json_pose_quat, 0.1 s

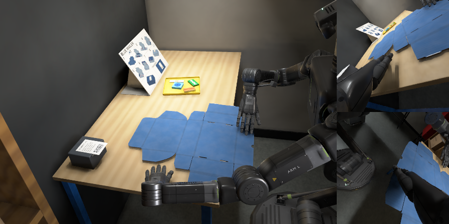R 310 -177 804, 0 -19 -98, 2 98 -19, 29, tips 56 104 74, 26 141 100, 4 154 101, -18 145 97, -40 123 85. L 617 314 781, 6 -20 -98, -28 94 -21, 30, tips 55 -104 74, 27 -144 97, 5 -154 102, -18 -145 98, -40 -123 85. Base. Camera 328 971 1649, 27 -78 -57, -96 -27 -9
{"right": {"position": [0.310, -0.177, 0.804], "rotation": [0.001, 0.012, 0.995, -0.096], "gripper": 0.029, "thumb": [0.056, 0.104, 0.074], "index": [0.026, 0.141, 0.100], "middle": [0.004, 0.154, 0.101], "ring": [-0.018, 0.145, 0.097], "little": [-0.040, 0.123, 0.085]}, "left": {"position": [0.617, 0.314, 0.781], "rotation": [0.013, -0.145, 0.984, -0.102], "gripper": 0.030, "thumb": [0.055, -0.104, 0.074], "index": [0.027, -0.144, 0.097], "middle": [0.005, -0.154, 0.102], "ring": [-0.018, -0.145, 0.098], "little": [-0.040, -0.123, 0.085]}, "base": [0.000, 0.000, 0.000]}

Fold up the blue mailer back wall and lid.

{"right": {"position": [0.310, -0.176, 0.791], "rotation": [0.001, 0.012, 0.992, -0.122], "thumb": [0.056, 0.103, 0.074], "index": [0.027, 0.144, 0.096], "middle": [0.005, 0.155, 0.101], "ring": [-0.018, 0.144, 0.098]}, "left": {"position": [0.617, 0.313, 0.781], "rotation": [0.014, -0.146, 0.984, -0.102], "gripper": 0.029, "index": [0.027, -0.143, 0.097], "middle": [0.005, -0.153, 0.102]}}
